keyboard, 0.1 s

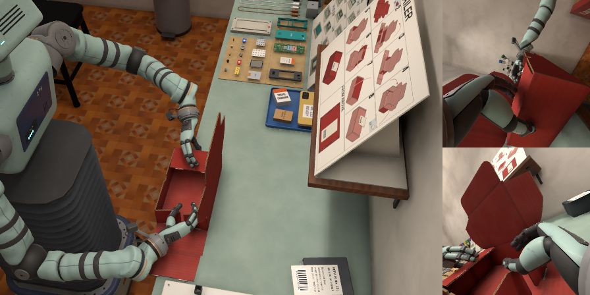R -101 1064 686, 17 14 98, 97 -22 -14, 25, tips 14 22 104, 17 59 105, 4 60 106. L -77 1066 858, 40 79 -46, 20 41 89, 63, tips 12 -3 104, 17 -80 105, 4 -76 105. Base. Camera 1935, 0 76 64, 100 1 0

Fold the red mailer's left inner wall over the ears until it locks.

R> z2 L> f4 i4 j1 x14 thumb 0 -1 0 index 0 1 0 middle 0 1 0
